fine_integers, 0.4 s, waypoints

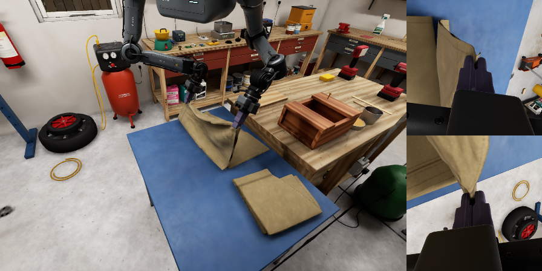R 2 -41 146, 38 -21 -90, 79 -43 43, 5. L 181 348 254, 49 -14 -86, 73 -47 50, 3. Base. Camera 797 544 747, -65 -38 -66, -53 85 4
241,-4130,14633,23534,14009,3155,460,18139,34759,25392,23562,13419,5293,255,0,0,0

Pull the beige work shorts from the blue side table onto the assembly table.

-5576,-1003,10111,23003,13684,3556,0,7953,40350,15446,22750,13140,5196,0,-9,2,3
